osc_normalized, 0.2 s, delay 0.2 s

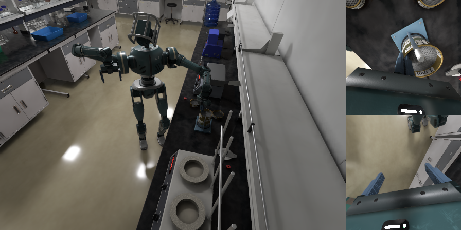R 273 -314 343, 0 0 -100, 0 100 0, 110. L 545 314 132, 1 0 -100, 94 34 1, 2. Base. Camera 1470 -263 1070, -68 25 -69, 31 95 4

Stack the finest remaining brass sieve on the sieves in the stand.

[0.000, 0.000, 0.000, 0.000, 0.000, 0.000, -1.00, 0.000, 0.000, 0.000, 0.000, 0.000, 0.000, 0.56, 0.000, 0.000, 0.000]
